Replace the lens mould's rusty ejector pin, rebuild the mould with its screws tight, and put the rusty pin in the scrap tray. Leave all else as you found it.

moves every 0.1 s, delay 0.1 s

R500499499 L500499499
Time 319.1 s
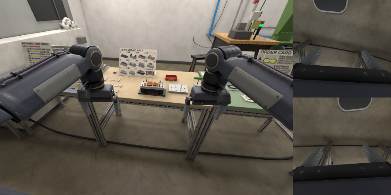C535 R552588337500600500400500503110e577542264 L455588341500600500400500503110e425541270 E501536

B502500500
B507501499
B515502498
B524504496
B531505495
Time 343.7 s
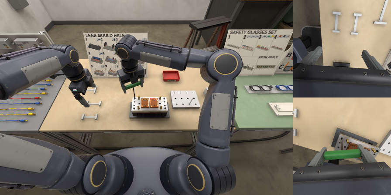C554 R482623351501600500594499533083e555565324 L429623339500600500500500600110e420537266 E500555

R501499499500561501500
R501499499500561500500
R501499499500560500500
R501499499500561500500e495489491
R501499499500561500500
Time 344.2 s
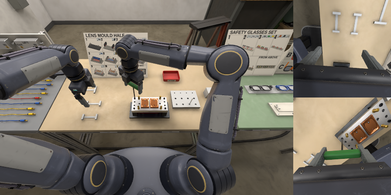C554 R482623351500600500573500432083e553558319 L429623339500600500500500600110e420537266 E500555

R501499499500562500500
R501499499500560500500
R501499499501560500500
R501499499500561500500e493492491
R501499499500561500500
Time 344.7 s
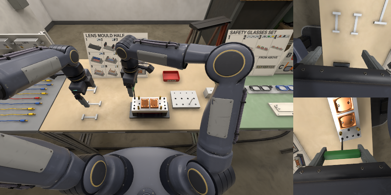C554 R482623351500600500473500404083e550552313 L429623339500600500500500600110e420537266 E500555

R501499499500561500500
R501499499500562500500
R501499499500561500500
R501499499500560500500
R501499499500561500500e492494491
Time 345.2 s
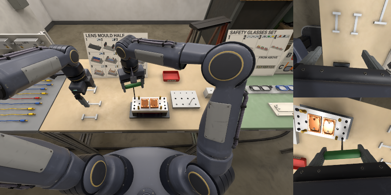C554 R482623351500600500400500491083e544547306 L429623339500600500500500600110e420537266 E500555

R501499498500561500500
R501499498500562500500
R501499498501561500500
R501499499501558500500
R501500499500537500500
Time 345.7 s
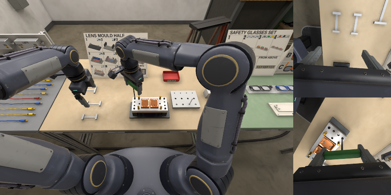C554 R482623351500600500437500578083e540545302 L429623339500600500500500600110e420537266 E500555

R500501499500514500500
R501502499
R501503499
hold
R501502499500496500500
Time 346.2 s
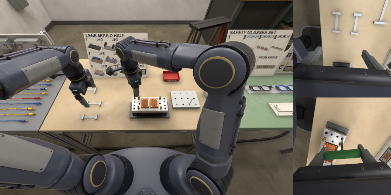C554 R482624351500600500456500590083e538544300 L429623339500600500500500600110e420537266 E500555

R501501499500476500500
R502501499500454500500e510506511
R502500499500442500500
R502500499500440500500
R501500499500439499500
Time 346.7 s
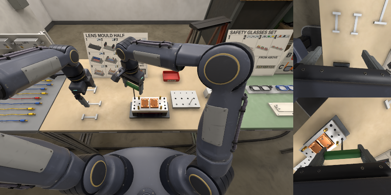C554 R482624351500600500406500535083e543546305 L429623339500600500500500600110e420537266 E500555

R501500499500438499500
R502500500500439500500
R502500500499439500500e511510514
R501500499500439500500
R501500499500440499500
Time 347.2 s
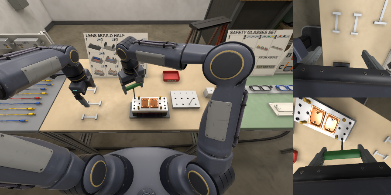C554 R482625351500600500426500432083e548550311 L429623339500600500500500600110e420537266 E500555

R501500499500439499500
R501500499500439500500
R502500499500438500500
R502500499500440500500e508513513
R501500499500438500500
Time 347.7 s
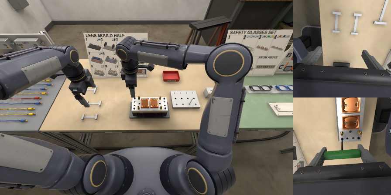C554 R482624351500600500527500404083e552555316 L429623339500600500500500600110e420537266 E500555

R501500499500440500500
R501500499500438499500
R501500499500439500500
R501500499500439500500e506515512
R502500499500439500500
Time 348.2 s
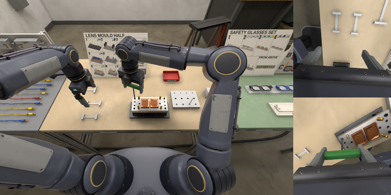C554 R482624351500600500595500469083e554560321 L429623339500600500500500600110e420537266 E500555

R501500499500439500500
R501500499500439500500
R501500499501439500500e503515511
R502500499500444500500
R502500499500464500500
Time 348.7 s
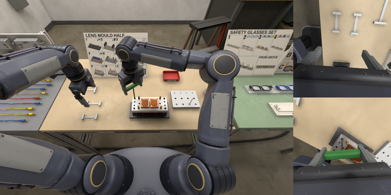C554 R482624351500600500565500576083e556569327 L429623339500600500500500600110e420537266 E500555

hold
R501500499
R501500499500500499500
hold
R501499499
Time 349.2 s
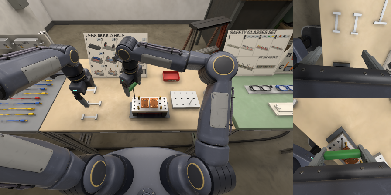C554 R482624351500600500555500584083e557570328 L429623339500600500500500600110e420537266 E500555

R501496499
R501494499500504500500
R501494499501524500500
R501497499501546500500e498490493
R500498499500558500500
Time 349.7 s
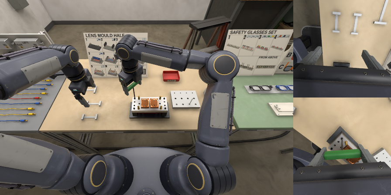C554 R482623351500600500578500562083e556567326 L429623339500600500500500600110e420537266 E500555

R500499499500561500500
R501499499500561500500
R501499499501560500500e497488491
R501499499500562500500
R501499499500560500500
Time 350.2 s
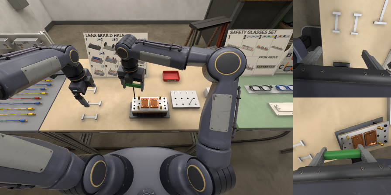C554 R482623351500600500591500459083e554560321 L429623339500600500500500600110e420537266 E500555

R501499499500562500500
R501499499501562500500
R501499499500561500500e494490490
R501499499500560500500
R501499499500561500500
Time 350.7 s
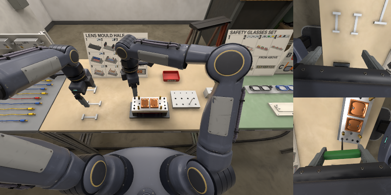C554 R482623351500600500516500401083e551555316 L429623339500600500500500600110e420537266 E500555

R501499499500560500500
R501499499500561500500e493492491
R501499499501561500500
R501499499501560500500
R501499498500562500500
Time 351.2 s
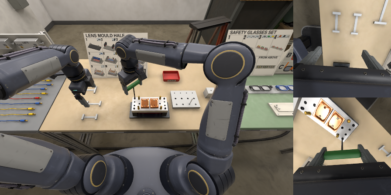C554 R482623351500600500420500440083e547550310 L429623339500600500500500600110e420537266 E500555

R501499499500561500500
R501499499500562500500
R500499499500561500500e492495491
R501499498501561500500
R501499499501562500500
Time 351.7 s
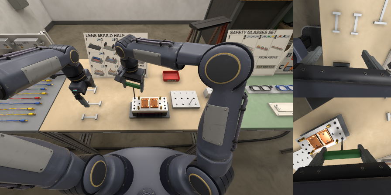C554 R482623351501600500415501553083e541546303 L429623339500600500500500600110e420537266 E500555

R501499499501557501500
R500500499500537501500
R501501499500515500500
R501502499
R501502499
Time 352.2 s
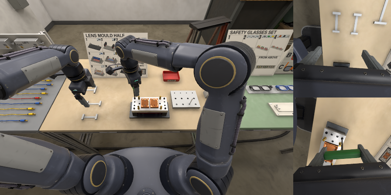C554 R482623351500600500456500590083e539544300 L429623339500600500500500600110e420537266 E500555

R501503499
R501502499500496500500
R502502499500476500500
R502500499500454500500
R502500499500441500500e512507513
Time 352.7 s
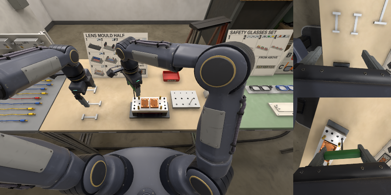C554 R482624351500600500437500578083e539544301 L429623339500600500500500600110e420537266 E500555

R501500499500439500500
R501500499500440500500
R501500499500438500500
R501500499500439500500
R501500499500439500500
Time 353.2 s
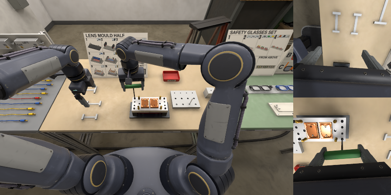C554 R482624351500600500405500469083e546548308 L429623339500600500500500600110e420537266 E500555

R501500499500440500500e509510513
R501499499500440500500
R501499499500439500500
R501499499500439500500
R501499499500439500500
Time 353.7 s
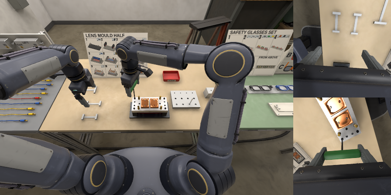C554 R482624351500600500483500401083e550553314 L429623339500600500500500600110e420537266 E500555

R501499499500439500500e507513513
R501499499500439500500
R501499499500439500500
R501499499500439500500
R501499499501439500500e506514513
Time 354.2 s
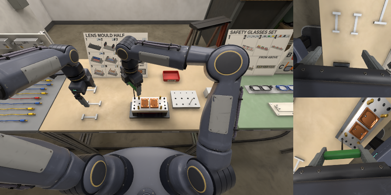C554 R482624351500600500580500440083e553559320 L429623339500600500500500600110e420537266 E500555

R501499499500439500500
R501499499500439500500
R501500499500439500500
R501500499500439500500
R501500499500438500500e503515511
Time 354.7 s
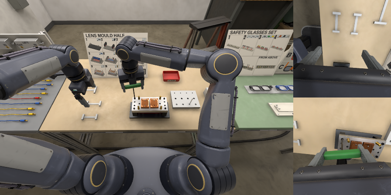C554 R481624351500600500590500543083e555566325 L429623339500600500500500600110e420537266 E500555

R502499499500442500500
R502499499500463500500
R501500499500485500500
hold
hold
